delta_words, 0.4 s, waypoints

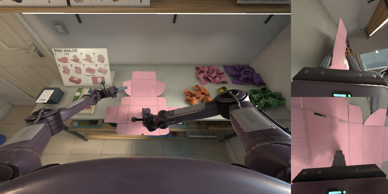R -14 695 350, -21 72 66, -1 -68 73, 0. L -155 626 520, 89 17 42, 32 -89 -33, 50. Base. Head 0 54. Camera 1562, 0 82 58, 100 0 0

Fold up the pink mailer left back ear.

R down 8 near 1 tipnear 1 L left 4 up 20 near 26 tipaway 17 cw 17 tipleft 7 close 7 B500500500
